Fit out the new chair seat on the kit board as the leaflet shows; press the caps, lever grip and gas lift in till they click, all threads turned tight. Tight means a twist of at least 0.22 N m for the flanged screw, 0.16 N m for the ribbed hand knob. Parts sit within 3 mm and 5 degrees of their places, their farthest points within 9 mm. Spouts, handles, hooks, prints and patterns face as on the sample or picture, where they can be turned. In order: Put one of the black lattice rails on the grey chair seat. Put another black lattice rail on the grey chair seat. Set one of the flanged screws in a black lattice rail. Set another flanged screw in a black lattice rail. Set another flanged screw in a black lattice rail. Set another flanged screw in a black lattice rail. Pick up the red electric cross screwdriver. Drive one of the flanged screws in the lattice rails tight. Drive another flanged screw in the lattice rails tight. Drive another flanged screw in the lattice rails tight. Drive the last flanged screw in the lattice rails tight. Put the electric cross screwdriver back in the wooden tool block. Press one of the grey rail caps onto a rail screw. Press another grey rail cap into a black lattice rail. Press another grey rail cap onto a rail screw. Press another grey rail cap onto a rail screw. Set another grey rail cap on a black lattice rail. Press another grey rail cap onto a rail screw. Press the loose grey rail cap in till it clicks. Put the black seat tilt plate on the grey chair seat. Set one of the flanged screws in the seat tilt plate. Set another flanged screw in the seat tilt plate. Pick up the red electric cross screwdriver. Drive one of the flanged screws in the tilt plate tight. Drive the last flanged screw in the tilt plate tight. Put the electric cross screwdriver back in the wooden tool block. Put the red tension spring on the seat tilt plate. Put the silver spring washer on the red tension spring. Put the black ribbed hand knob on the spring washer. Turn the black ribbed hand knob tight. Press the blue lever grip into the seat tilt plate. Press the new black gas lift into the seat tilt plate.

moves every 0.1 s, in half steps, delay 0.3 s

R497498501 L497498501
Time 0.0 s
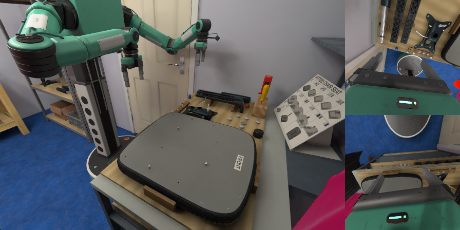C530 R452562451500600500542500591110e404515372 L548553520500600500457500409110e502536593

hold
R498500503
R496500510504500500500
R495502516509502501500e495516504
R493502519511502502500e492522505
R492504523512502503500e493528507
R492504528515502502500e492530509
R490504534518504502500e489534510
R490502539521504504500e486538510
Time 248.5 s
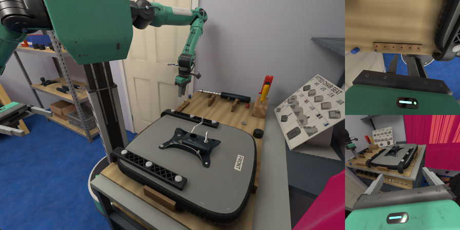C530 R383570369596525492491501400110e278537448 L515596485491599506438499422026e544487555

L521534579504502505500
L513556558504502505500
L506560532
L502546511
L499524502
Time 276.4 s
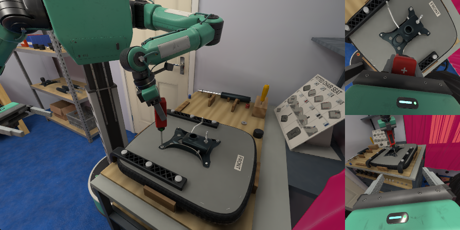C530 R383570369596525492491502400110e278537449 L491570379536593506517500401042e540503438

hold
L500504504
L501502503499502502500
L501500503
L501498503
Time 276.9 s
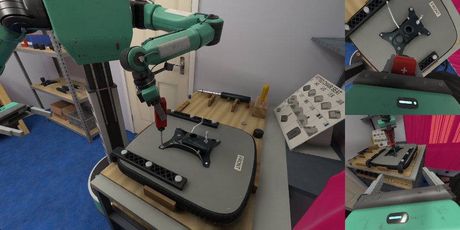C530 R383570369596525492491501400110e278537449 L491570379536593506517500401042e540503438

L500496504500500500500
L500494504
L500490504500500500500
hold
L501490503500498500500
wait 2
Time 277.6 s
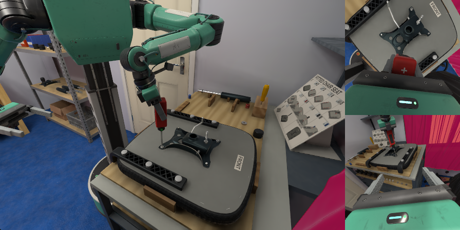C530 R383570369596525492491502400110e278537449 L491570379535593506518500402042e540503438

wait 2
L500484504
L502468504
L512442503
L529424507e522454518
L556430509e531452534
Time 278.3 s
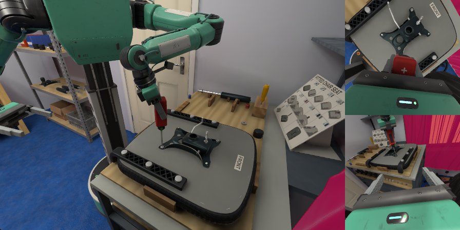C530 R383570369596525492491502400110e278537449 L492568379536593506518500402042e540502438

L580446513500502500500e537462550
L596468513e540478561
L603484513e535484560
L607496514e532486561
L607500514501502498500
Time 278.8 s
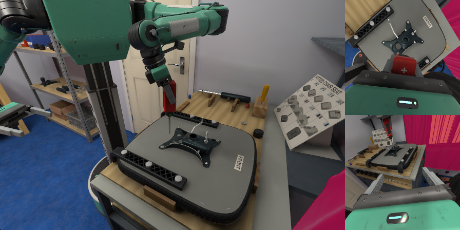C530 R383570369596525492491502400110e278537449 L502553381535593506518500402042e547493445

L606502513
L603502513
L600510514498502499500
L591518513e514502542
L567536510e507508523
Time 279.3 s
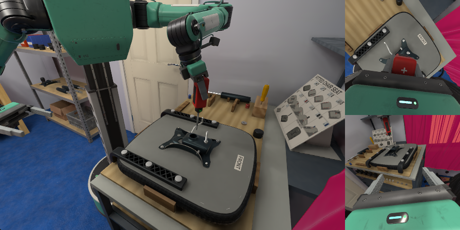C530 R383570369596525492491501400110e278537449 L530552384536593507517501401042e555490461

L542550505e502516511
L518548505
L506530502
L496512502
L496502502
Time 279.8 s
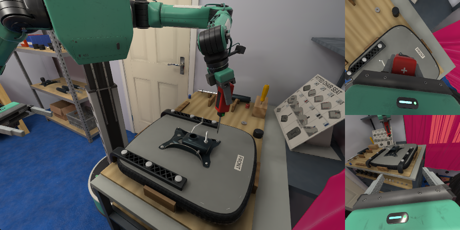C530 R383570369596525492491501400110e278537449 L551561386536593506516500401042e558492470

hold
hold
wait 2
L497496501
hold
L496496502
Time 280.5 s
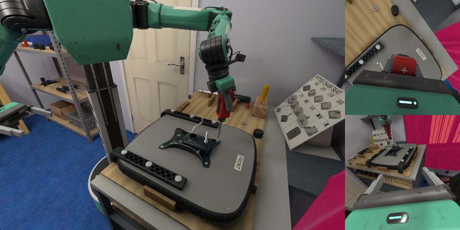C530 R383570369596525492491501400110e278537449 L552565386536593506516500401042e558494470

hold
hold
L499496502
hold
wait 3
L501502503
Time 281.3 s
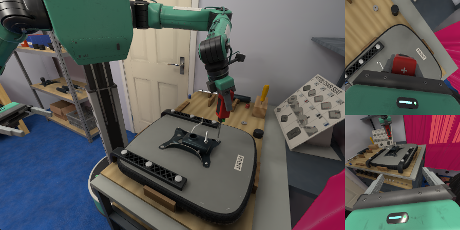C530 R383570369596525492491501400110e278537449 L551565386536593506516500401042e558494470

L501510503
L501514503
L501512503
L498512503
L498510503
L499508502
L499508502
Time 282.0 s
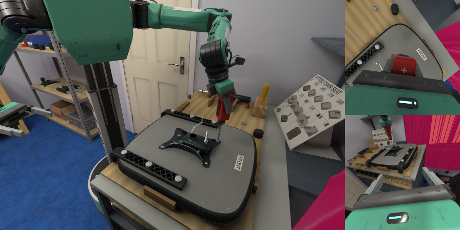C530 R383570369596525492491501400110e278537449 L552568386536593506516500401042e557496470

hold
hold
hold
hold
L498508503
